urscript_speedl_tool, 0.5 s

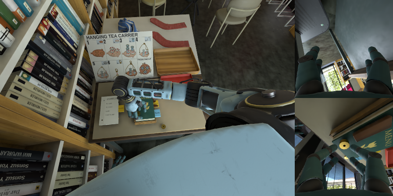R -40 638 270, 31 94 -14, 43 0 90, 29, tips 19 -23 131, 19 23 131, -19 22 131, -19 -22 131. L -137 880 11, 52 66 54, -30 -46 84, 112, tips 19 66 131, 19 -66 131, -19 -66 131, -19 66 131. Base. Head -27 60. Camera 1530, 0 87 50, 100 0 0

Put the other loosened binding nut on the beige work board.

speedl(in_tool([0.013, -0.019, 0.018, 0.45, -0.01, 1.24]), a=5) # right
rq_move(189) # right
set_thumb([0.000, 0.000, 0.000]) # right
set_index([0.000, 0.000, 0.000]) # right
set_middle([0.000, 0.000, 0.000]) # right
set_ring([0.000, 0.000, 0.000]) # right
speedl(in_tool([0.000, 0.000, 0.000, 0.00, 0.00, 0.00]), a=5) # left
rq_move(0) # left
set_thumb([0.000, 0.000, 0.000]) # left
set_index([0.000, 0.000, 0.000]) # left
set_middle([0.000, 0.000, 0.000]) # left
set_ring([0.000, 0.000, 0.000]) # left
set_base([0.000, 0.000, 0.000])
set_head([0.00, 0.00])
